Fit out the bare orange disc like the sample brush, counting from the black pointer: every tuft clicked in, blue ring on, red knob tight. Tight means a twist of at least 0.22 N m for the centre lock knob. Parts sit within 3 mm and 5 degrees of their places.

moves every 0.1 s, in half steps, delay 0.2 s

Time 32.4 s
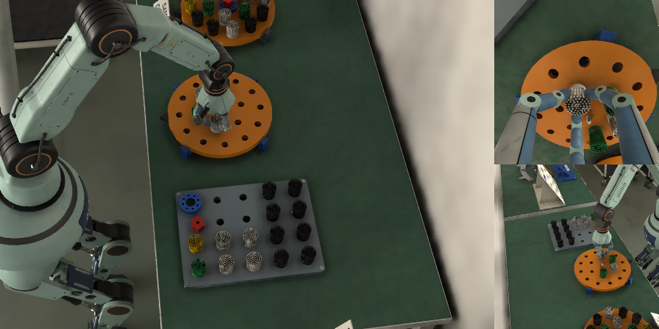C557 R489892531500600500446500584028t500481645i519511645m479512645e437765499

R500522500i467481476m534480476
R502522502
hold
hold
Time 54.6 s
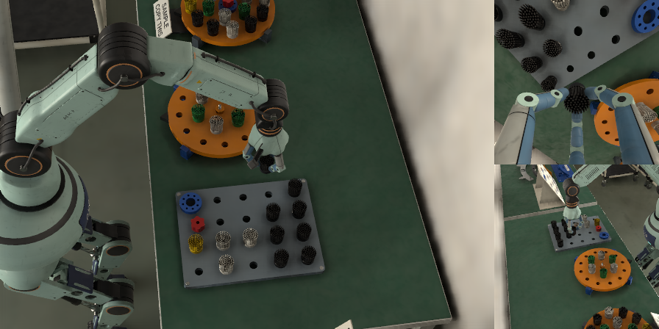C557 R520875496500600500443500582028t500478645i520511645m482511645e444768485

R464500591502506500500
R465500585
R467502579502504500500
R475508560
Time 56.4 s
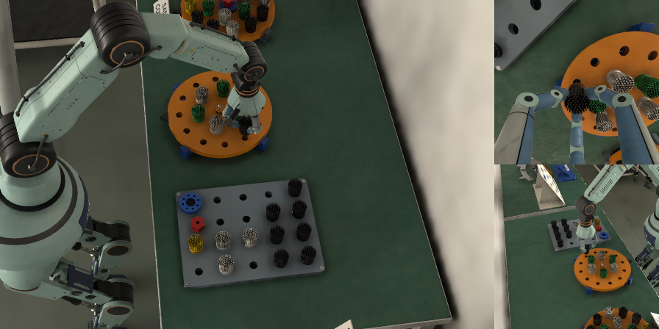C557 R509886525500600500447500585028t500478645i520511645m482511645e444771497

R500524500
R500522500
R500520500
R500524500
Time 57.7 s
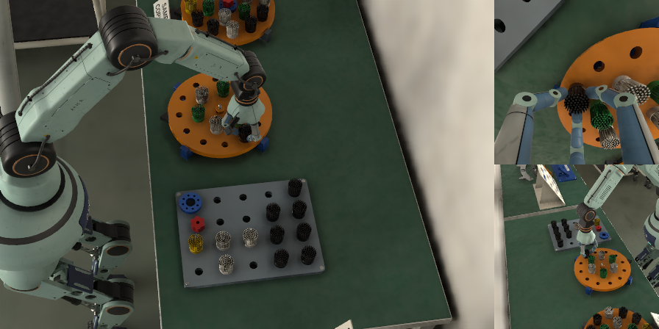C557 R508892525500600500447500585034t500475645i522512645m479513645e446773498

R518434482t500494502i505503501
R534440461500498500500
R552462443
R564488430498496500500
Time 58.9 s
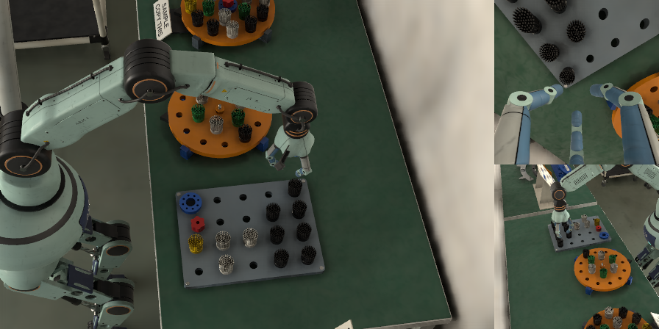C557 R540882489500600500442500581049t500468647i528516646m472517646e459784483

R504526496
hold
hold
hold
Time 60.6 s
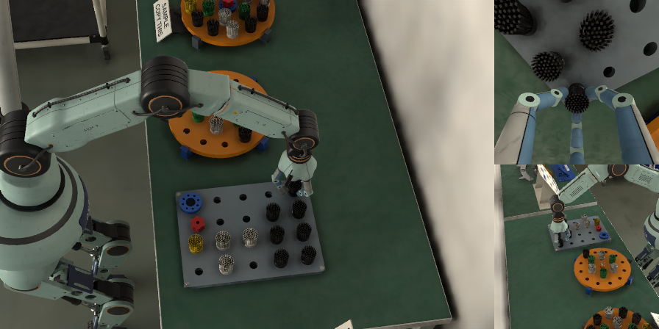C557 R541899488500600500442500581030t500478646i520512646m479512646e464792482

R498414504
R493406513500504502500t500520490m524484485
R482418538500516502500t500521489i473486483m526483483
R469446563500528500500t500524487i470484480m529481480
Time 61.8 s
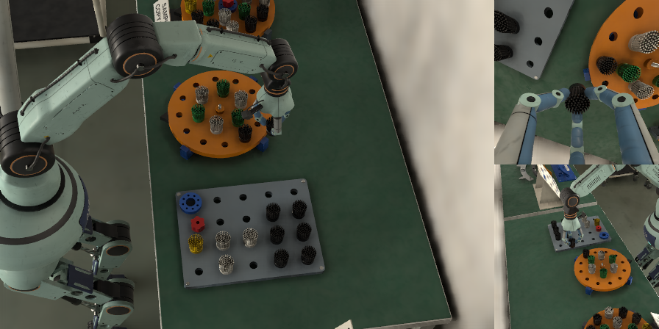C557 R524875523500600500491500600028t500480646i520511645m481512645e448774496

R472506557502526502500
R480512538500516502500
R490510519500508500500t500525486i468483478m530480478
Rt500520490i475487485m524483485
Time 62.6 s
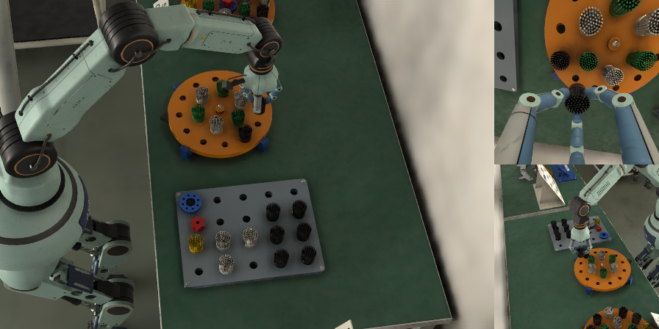C557 R517876537500600500512500599028t500479646i520511646m480512646e446774502

R500500500
hold
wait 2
R500526498
R498550496
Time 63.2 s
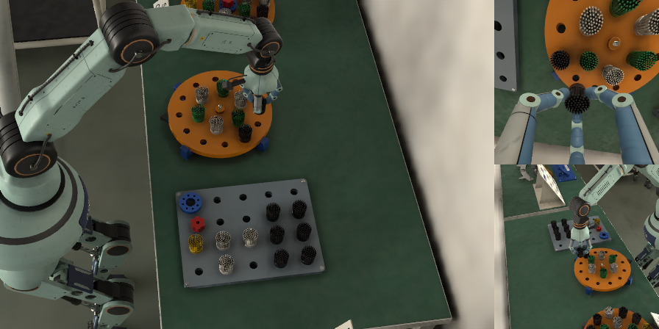C557 R517876537500600500512500599028t500479646i520511646m480512646e446774502

R498554496
R500544498
R500534500
R500526500
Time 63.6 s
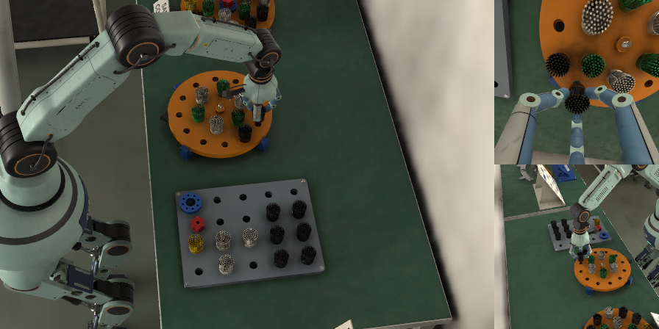C557 R517887536500600500512500599028t500479646i520511646m480512646e449778503

R500522500
R500522500
R500522500
R500526500t500521489i473486483m525482483
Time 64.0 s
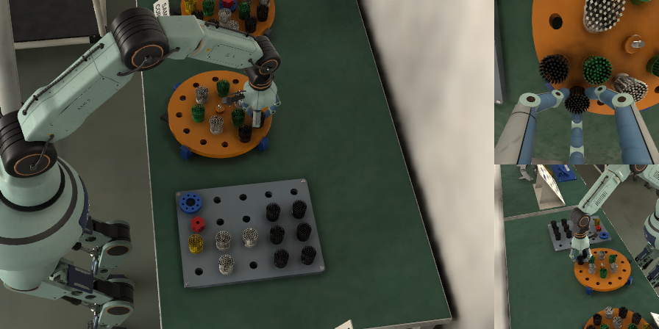C557 R517892536500600500512500599028t500480646i519511645m480512646e451780504

Rt500524487i471483481m530482480
Rt500526485i468482478m532481477
Rt500528484i467481476m533480476
hold
Rt500521489i474485484m526484484
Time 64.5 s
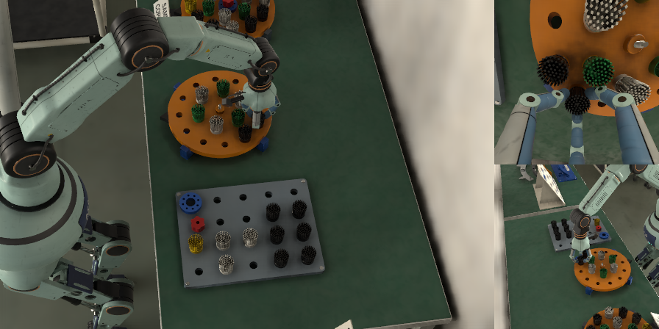C557 R517892536501600501512499599028t500480645i519511645m481512645e451780504

R500510502t500507497i490494496m510494496
R500502502t500499500i501500500m499500500
R500500500t500497500i502501500m498501500
R500494500t500496500i503502500m496502500
R500472500t500490501i507505501m493504501
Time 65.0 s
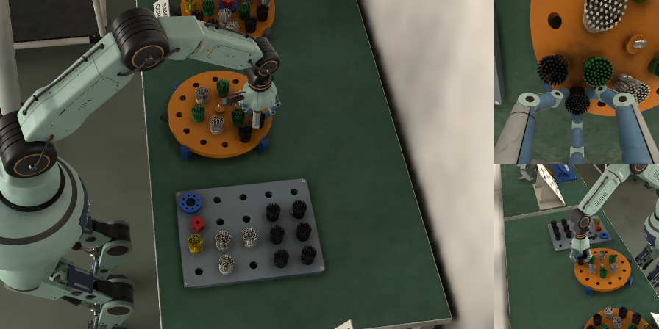C557 R517892536500600500512500599031t500478645i521512645m479513645e451780504

R500446496t500490501i508505501m492504501
R497434474t500493501i505503501m495502501
R496440445500496500500
R495464419500494500500
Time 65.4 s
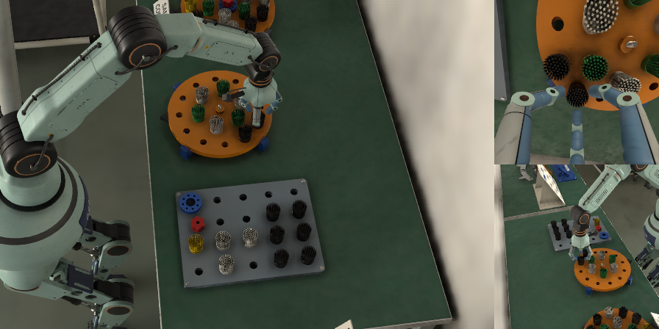C557 R517884535500600500512500599048t500468646i528516646m472517646e447775501

R494490403498494502500
R495500397498494502500
R495500395500494500500
R493500395500494500500
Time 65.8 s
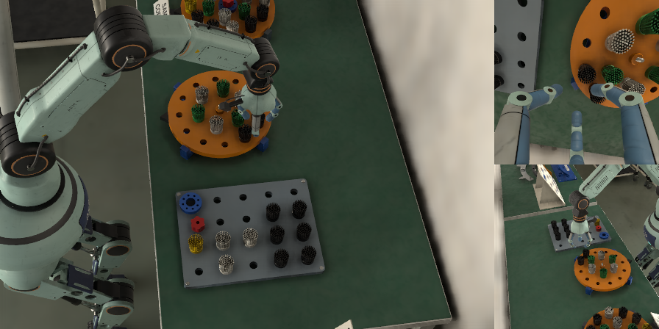C557 R516878517500600500507500600051t500467646i529517646m471517646e443769492

R493500397498494500500
R493500397498494500500
R495500397498494500500
R495502395498494500500
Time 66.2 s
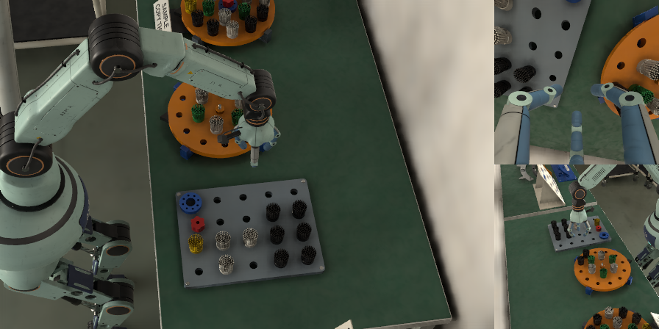C557 R514878494500600501503499600051t500467646i529517646m471517646e441765483

R495500399498494500500
R493500397498494500500
R493504399498494500500
R496522409498496500500
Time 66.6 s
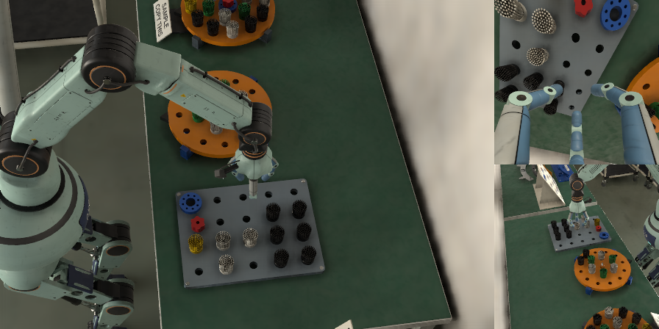C557 R513878471500600501498499600051t500467646i529517646m471517646e440764474

R496538423498496500500
R497546451
R498544480
R500528496
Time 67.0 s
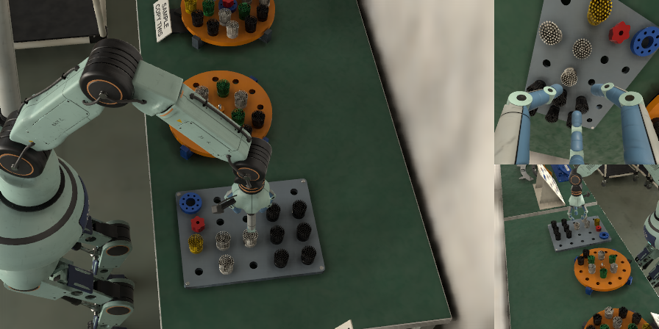C557 R512883452500600501494499600051t500467647i529517646m471517646e444767467

hold
R500500500
hold
hold
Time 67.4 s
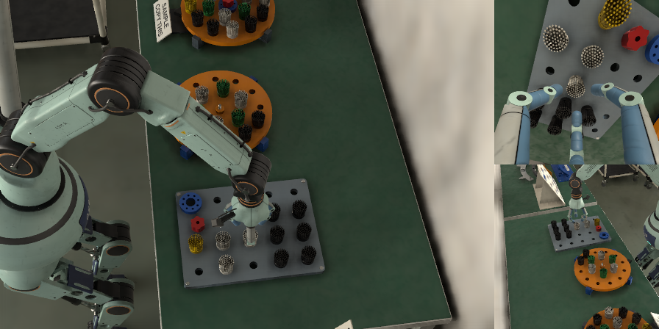C557 R512888451500600500494500600051t500467647i529517646m471517646e445769467

hold
R502528500t500505500i496498500m504497500
R502554498
R502556498t500505500i496498500
R500540500t500505500i496498500m504498500
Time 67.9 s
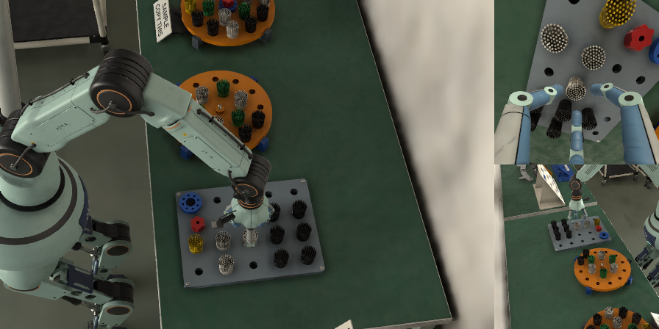C557 R512894450500600500494500600045t500471647i526515646m474515646e448772466

R500520502500500500500t500505500i496498500m504498500
R500506500t500505500i496498500m504498500
Rt500505500i496497500m504498500
Rt500505500i496497500m504497500
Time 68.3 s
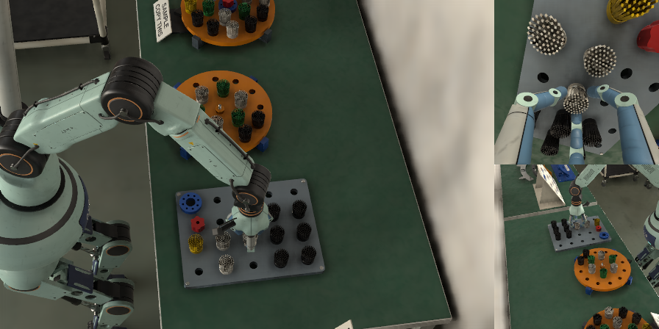C557 R512900450500600500494500600035t500476647i522513646m477513647e451775466

Rt500501500i500499500m501499500
R500494500t500511495i486492493m515491493
R500470500t500522488i473484483m528484482
R500440502t500530482i464480473m536479473
R499414506i465480474
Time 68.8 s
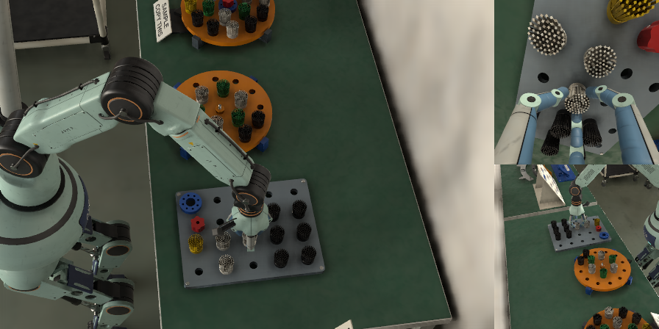C557 R512898450500600500494500600030t500479646i520512646m480512647e450773466

R500404516500502500500t500528483
R503418547500510502500m534479475
R504448579500518502500
R507474601502520500500
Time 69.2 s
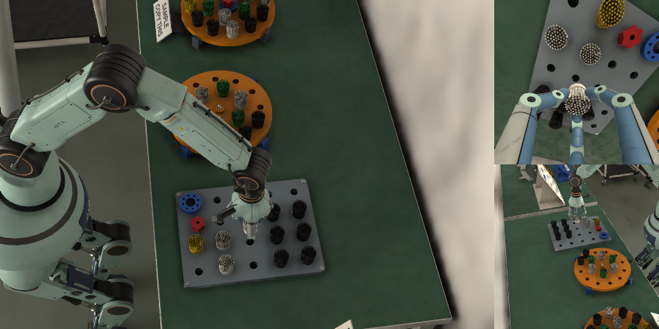C557 R512880453501600500496500600028t500480645i519511646m481512646e441765470

R509492608502522500500
R506500609502524502500
R506500609502524500500
R506500609502522500500
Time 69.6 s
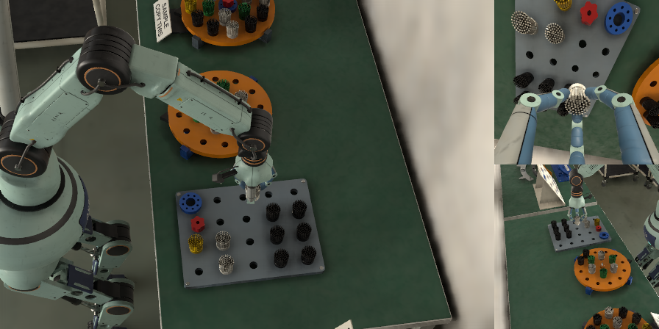C557 R514875475500600500513500599028t500480645i519511646m481512646e440764478

R506500609502522500500
R508500610502522500500
R509500608502522500500
R506500609502524500500
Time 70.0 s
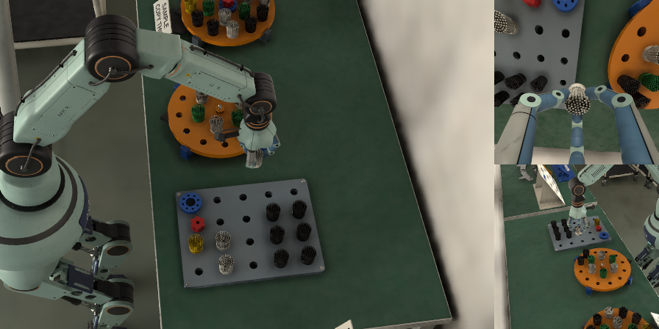C557 R515875500500600500530500595028t500480645i519511646m481512646e441766487

R506500609502524500500
R506500609502524500500
R508500610502522500500
R509500606502522500500
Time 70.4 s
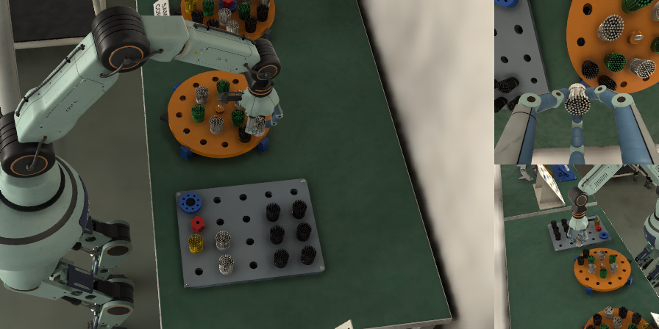C557 R517875524500600500547500589028t500480645i519511646m481512646e445771497

R507502599502520500500
R506506577502516500500
R505510551500510500500t500527484i465481474m533478474
R501508524500506498500
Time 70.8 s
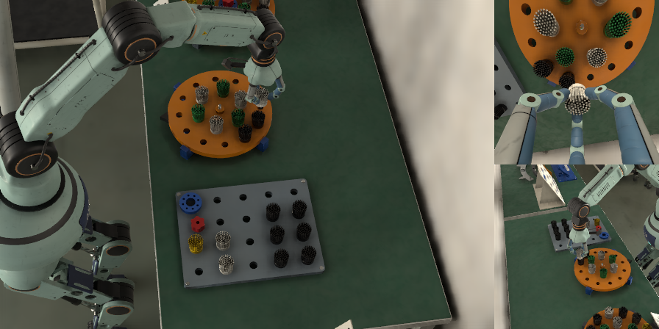C557 R518875547500600500560500580028t500480645i519511646m481512646e448779508

R499504508502502498500
hold
hold
hold
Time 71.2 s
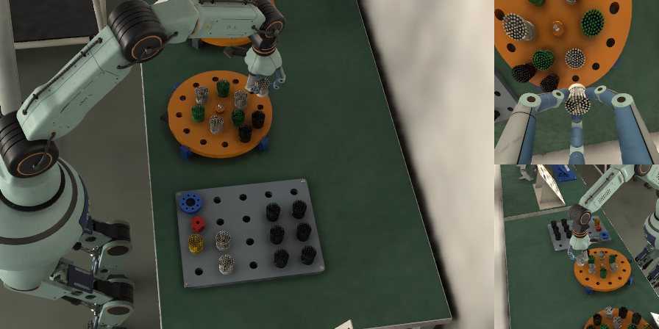C557 R518876552500600500563500578027t500480645i519512646m480512646e448780509

R498526496
R499550494
R500556496
R500546498
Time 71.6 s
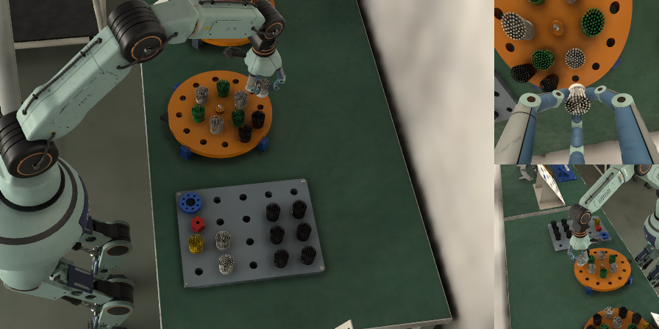C557 R518880551500600500563500578027t500480645i519512646m480512646e450782510

R498534500
R500526500
R500524500
R500524500
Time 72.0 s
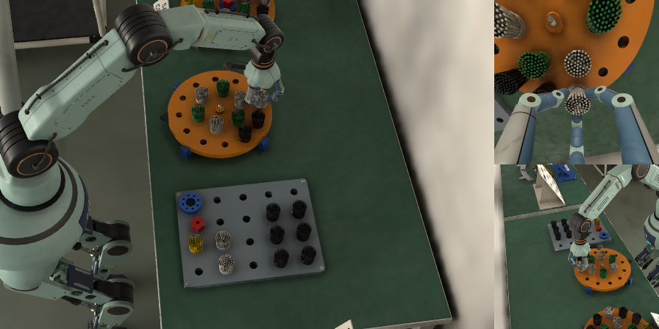C557 R518889551500600500563500578027t500480645i519512646m480512646e452785511

R500520500
R500524498
R502524500
Ri466480475m534480475
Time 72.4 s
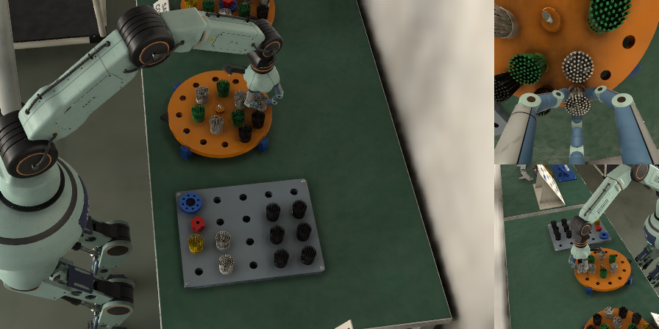C557 R518892551501600501563499578027t500480645i519511645m481512645e452786511

hold
hold
R502510498t500514493i481489490m519489490
R500502498t500499500i499500500m500499500
R500500498t500498500i501501500m498501500
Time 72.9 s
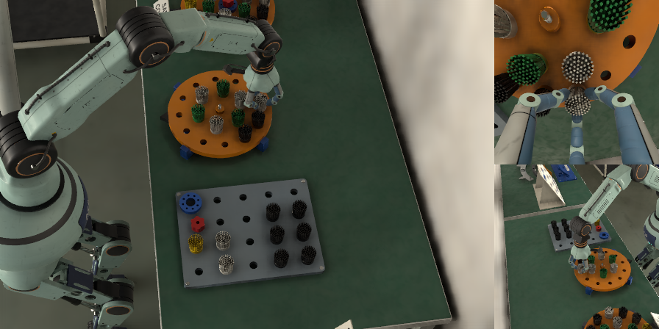C557 R518893551501600500563499578027t500480645i519511645m481512645e452786511

R500494498t500496500i502502500m497501500
R500472498t500491500i506504500m493504500
R502448496t500490500i507504500m492504500
R509434477t500493501i508504500m494503501
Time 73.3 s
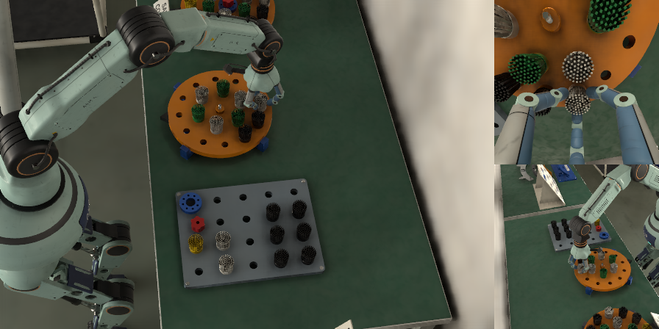C557 R518891550500600500563500578035t500476645i523513646m478513646e451785510

R515438451i503502501
R522460426500498502500t500499501i501500501
R528488410
R530500405498498500500i499499500
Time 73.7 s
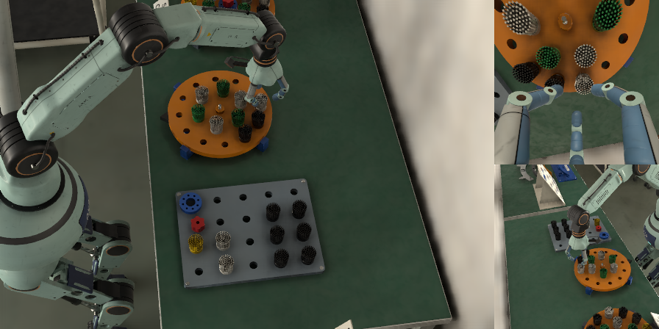C557 R521878543500600501563499578051t500468646i530517646m471517646e449779504

R530500405
R531500403500498500500
R533500403500496500500
R533500403
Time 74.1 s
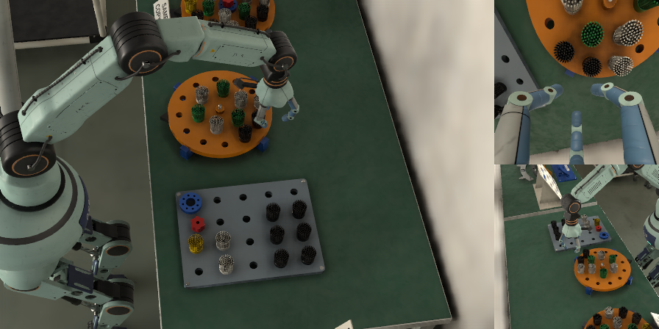C557 R527878522500600500561500579051t500467647i529517647m471517647e452778495

R531502403498498500500
R531502403498498500500
R531500403
R533500403498498498500
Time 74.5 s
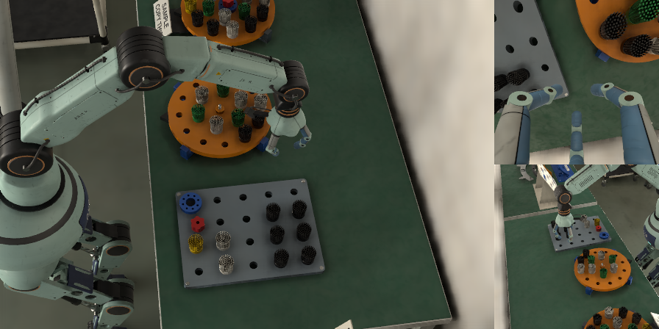C557 R534878501500600500560500580051t500467647i529517647m471517647e455779486

R530504407
R527522416500498500500
R524540430500498500500
R515548455
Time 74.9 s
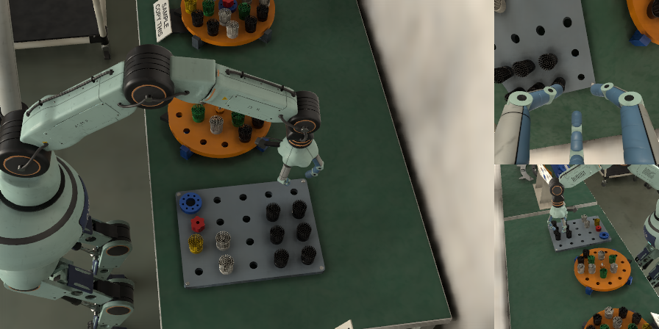C557 R541878480500600500558500581051t500467647i529517647m471517647e459784477

R506542483
R500526496
hold
hold
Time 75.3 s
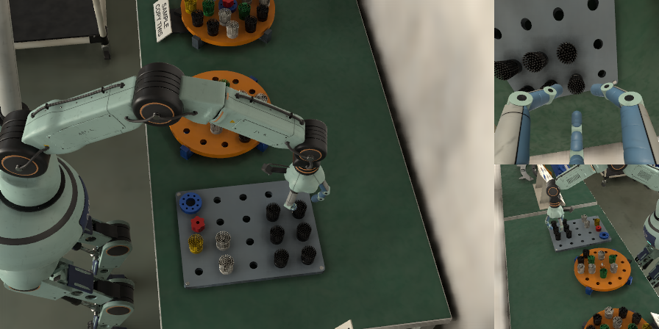C557 R543888472500600501558500582050t500467647i529517647m471517647e463789475

hold
hold
R498528500t500505500i495497500m504497500
R496554500
R498556500t500505500m504497500
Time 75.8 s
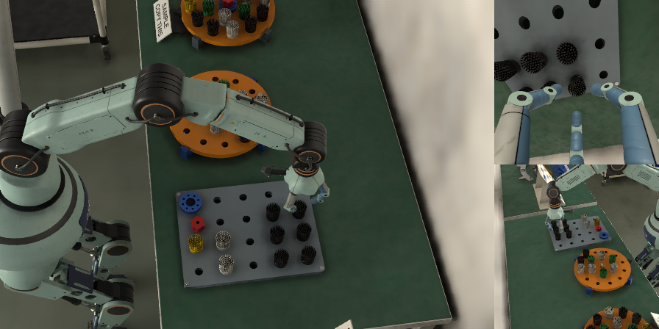C557 R543889471500600500558500582050t500468647i529516647m471517647e463790475

R500538500t500505500i495497500m504498500
R500522500t500505500i495497500m504498500
Rt500505500i495497500m504498500
R500500500t500505500i495497500m504498500
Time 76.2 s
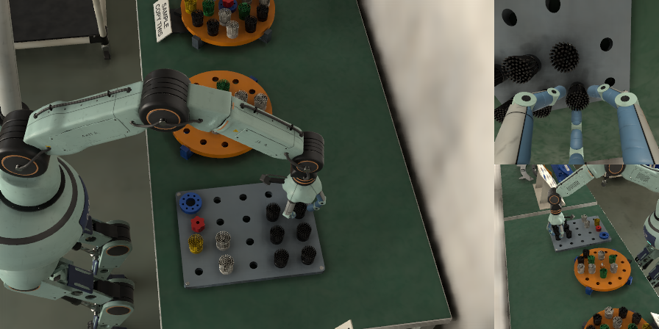C557 R543899471500600500558500582037t500474647i523513647m476514647e466794475

Rt500505500i499500500m501500500
Rt500506498i491495496m508495497
R500496500t500517491i477487486m523487487
R500470500t500526484i466480474m535480475
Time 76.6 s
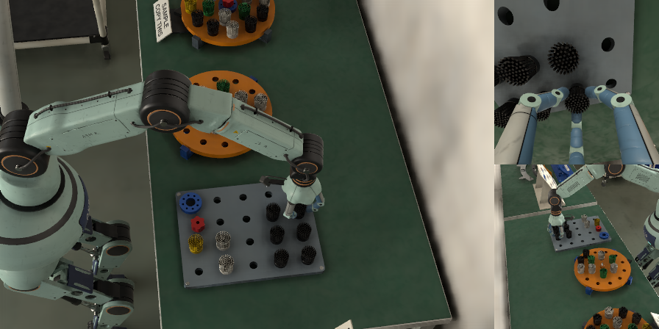C557 R543900471500600500558500582031t500479647i520512647m478513647e466794475

R500440502t500528483i464479472m536479473
R498414504
R495404513500502500500i465480473
R486418541500506500500
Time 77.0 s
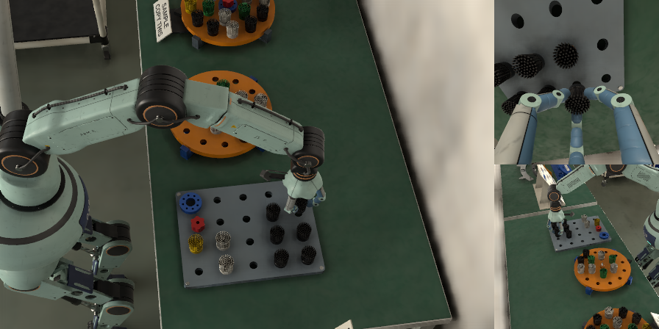C557 R543888472500600500558500582027t500481646i519511646m479512646e462788475

R476444572500512502500
R470472593500516502500
R467490601500516502500
R467498601500516500500
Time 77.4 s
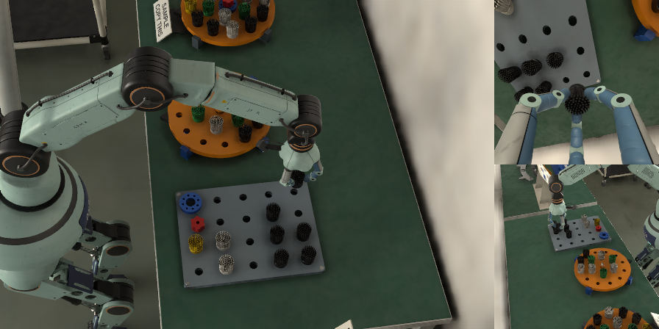C557 R538875486500600500564500576027t500481646i518511646m479512646e456780481

R467500601502518500500
R465502603502518502500
R467500603502518500500
R469500603502516500500
